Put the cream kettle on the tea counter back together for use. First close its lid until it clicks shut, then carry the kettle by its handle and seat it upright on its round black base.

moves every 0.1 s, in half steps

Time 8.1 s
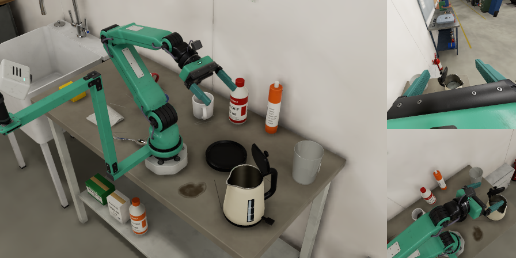C540 R514683510565542436434488426110

R500500500500500500460
R508502501500498500460
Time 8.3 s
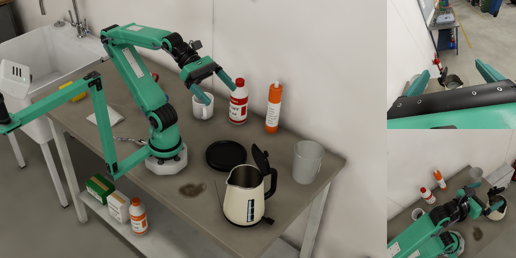C540 R514683510565542436434488426109

R523504501499492502460
R551508504500484506460
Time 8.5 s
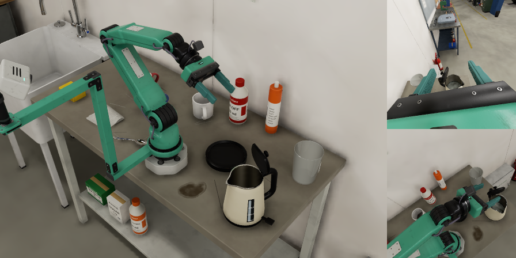C540 R516684510566542437436487424070

R582512506499474510460
R611514509498466514460
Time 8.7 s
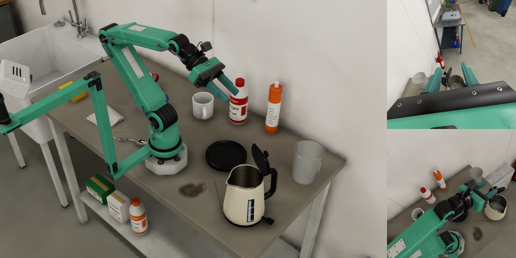C540 R523685510569544443443485420036

R629518510497464516460
R635520510496464518472
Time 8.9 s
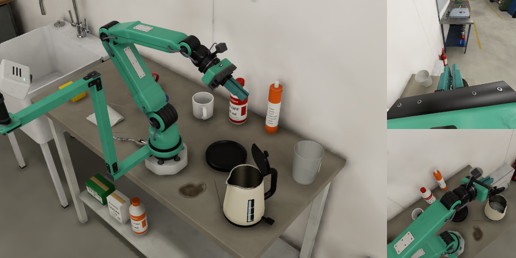C540 R534686511572547450452482414000

R637520511495466515500
R639520511495468515500
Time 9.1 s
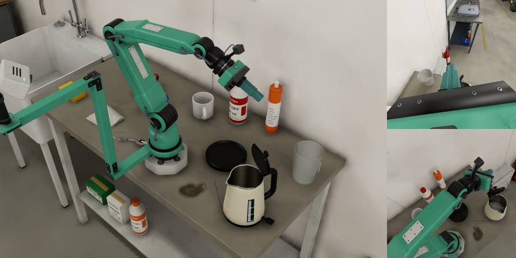C540 R546688512575550456462478410000

R639520511495470515500
R634528508495474515500
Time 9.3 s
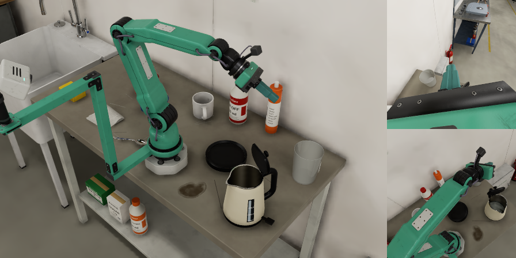C540 R557690512575553462471475408000

R627542503493476515500
R597570498493482515500
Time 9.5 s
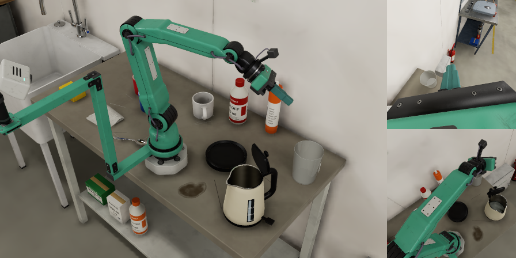C540 R568693512575556466478472406000

R558598489493488515500
R512618483493494515500
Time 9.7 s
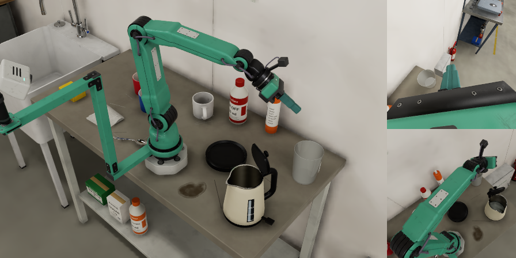C540 R573702512574559467482470406000

R478626478493498515500
R459624478495500515500
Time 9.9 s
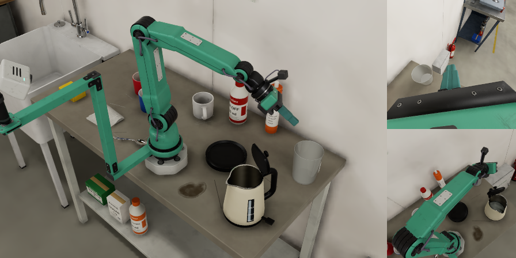C540 R571713510571561466484467407000

R450620478496502513500
R456600479496502511500
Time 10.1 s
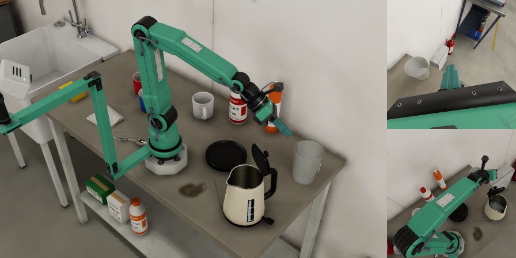C540 R566723508569564465485465407000

R467574485497502510500
R480544491
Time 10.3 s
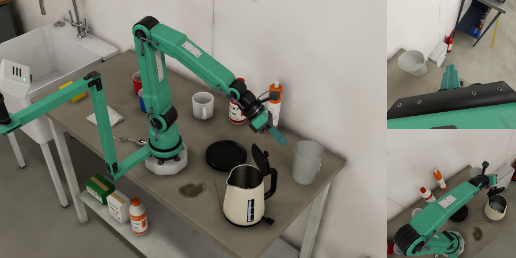C540 R564729507567565464486464408000

hold
hold
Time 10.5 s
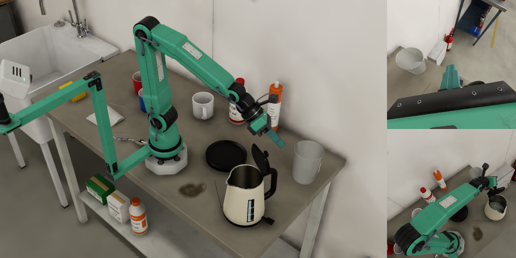C540 R563731507567565464486464408000

hold
R499502497
R491508495500502500500
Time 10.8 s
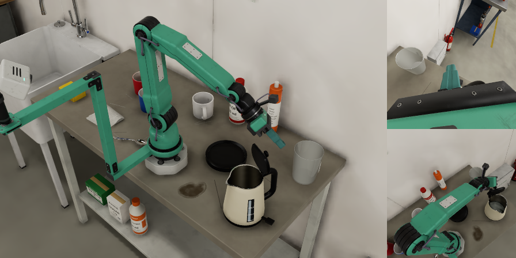C540 R563731506566566464486464408000

R480518491500504500500
R464524486500508500500
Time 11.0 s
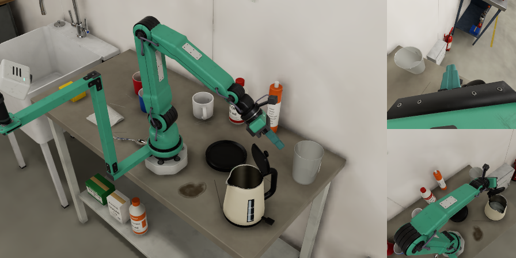C540 R562732506566565463485464408000

R454526481499510502500
R445514476496508505500
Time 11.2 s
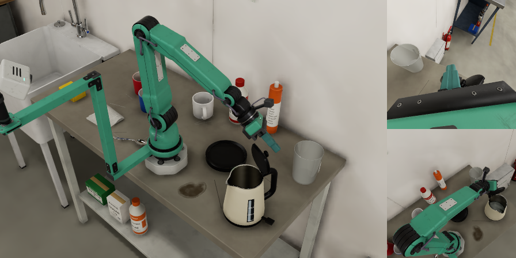C540 R558734504565566462483464408000

R440502472493506508500
R429498466491504514500
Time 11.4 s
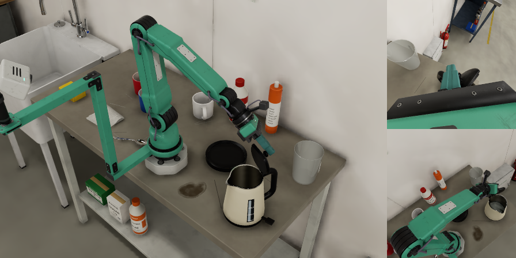C540 R553735502563566459482462409000

R422504462490504518500
R414516460489504520500
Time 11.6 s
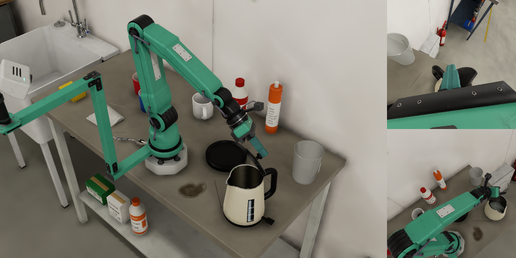C540 R547735499559568457482459411000

R416526460489504520500
R429534466490502518500
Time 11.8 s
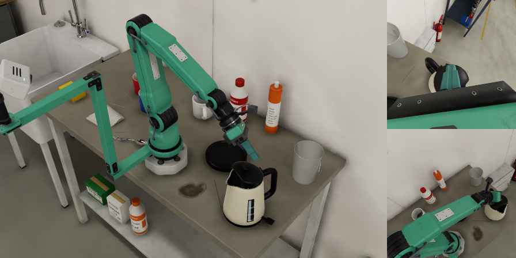C540 R540737496555570454484455412000

R445540474493500515500
R468540483496500511500
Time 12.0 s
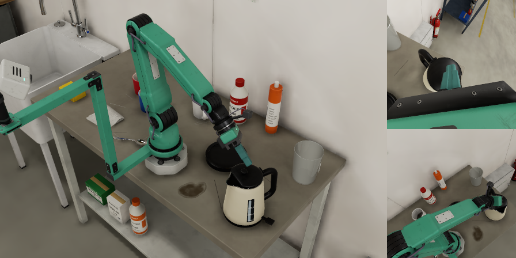C540 R535740494552571452486452413000

R484538491498500506500
R493532496
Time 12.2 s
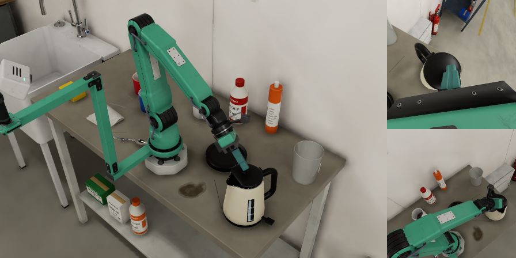C540 R533743493550572452487451414000

R498528499
hold
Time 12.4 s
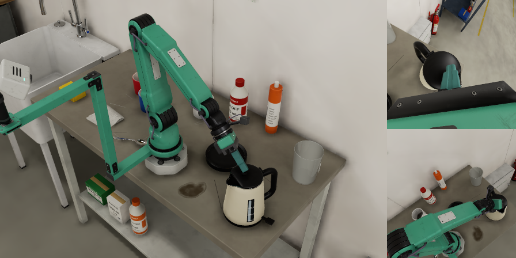C540 R533744493551571451487450414000

R498522499
hold
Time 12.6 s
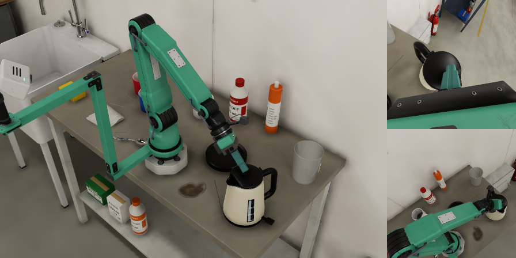C540 R533744493551571451487450414000

hold
R499506497
R502492501504500506500
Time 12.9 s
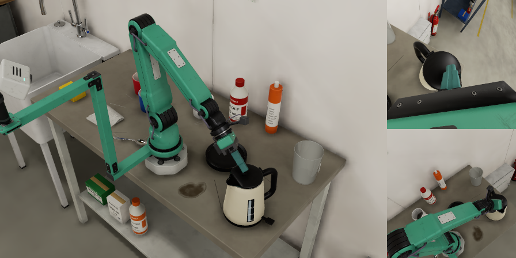C540 R533744493551571451487450414000

R513486506510494514500
R527482513516488522500
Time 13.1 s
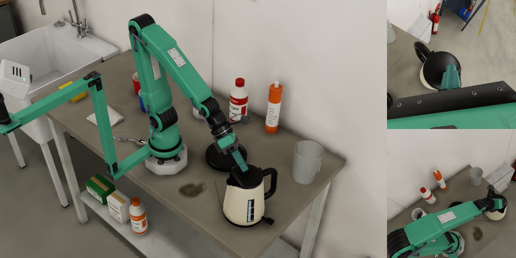C540 R533743493549573453489452413000

R542490520520482530500
R549498524523480533500
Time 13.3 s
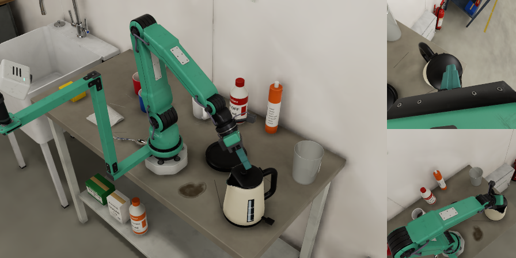C540 R536742494545579459497456410000

R552508527522478535500
R553512530522478535540
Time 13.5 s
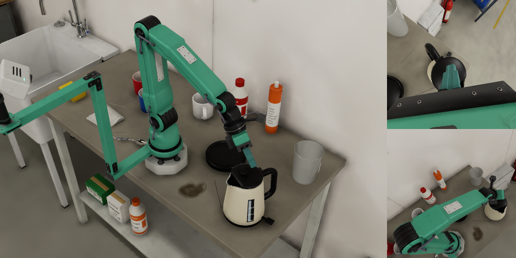C540 R541742497539586468507462408000

R551516529522476535540
R551516529522478537540
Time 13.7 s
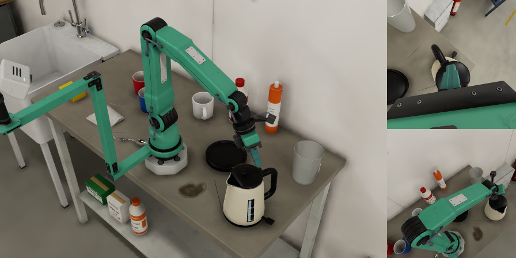C540 R545744499532592476517470406002

R551516529522478537540
R552516527522478537530
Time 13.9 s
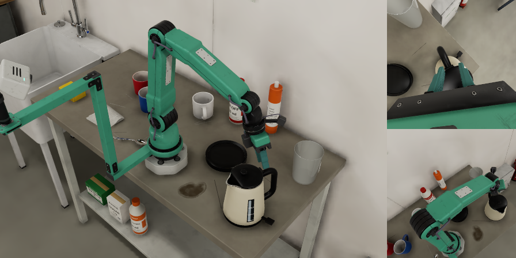C540 R549745501523596484526479406042

R548516526521478534500
R544514525519480533500
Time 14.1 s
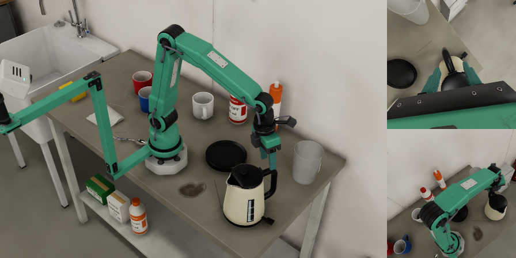C540 R553746503513599492534488407053

R536512520515484526500
R525508514511490518500
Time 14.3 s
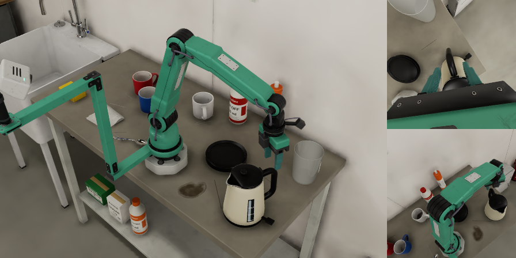C540 R557747505505600497539496408053

R515504507505494510500
R505502504503498505500
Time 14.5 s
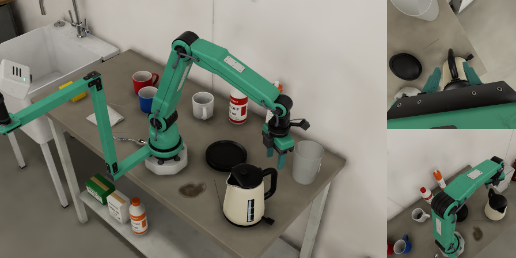C540 R558748506501600500541499409053

R502500501
hold
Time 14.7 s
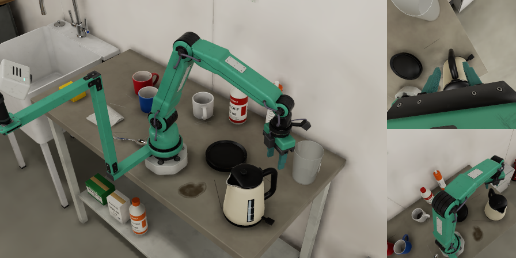C540 R559748506500600500542500409053

hold
R500514500
R500532500
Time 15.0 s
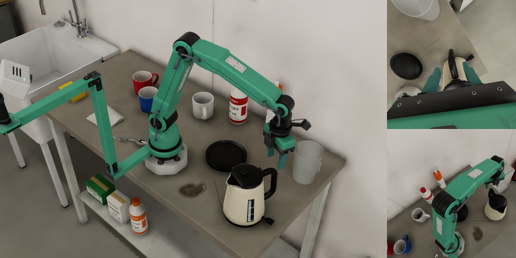C540 R559748506500600500542500409053

R498562499
R498584499500498500500
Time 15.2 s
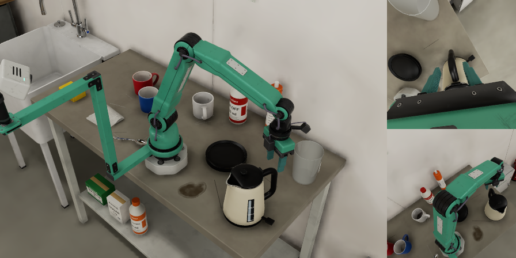C540 R559753506500600500542500409053

R498590499
R500582500
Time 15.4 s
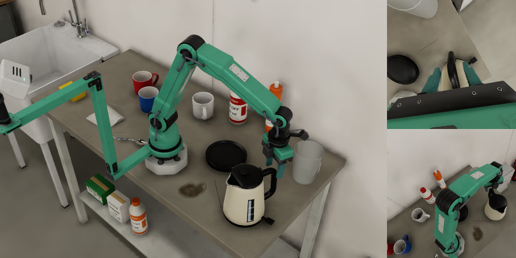C540 R558761506500600500542500409053

R500560500
R500540500
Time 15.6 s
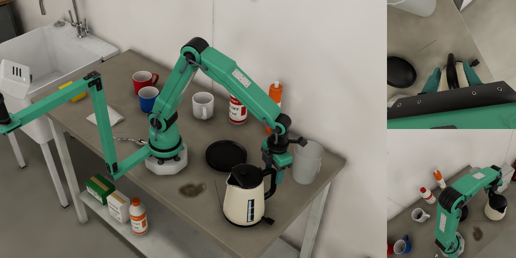C540 R558767506500600500542500409053

R500522500
hold
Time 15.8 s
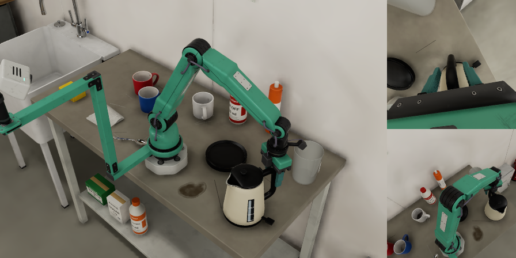C540 R558769506500600500542500409053

hold
R500500500500500500460
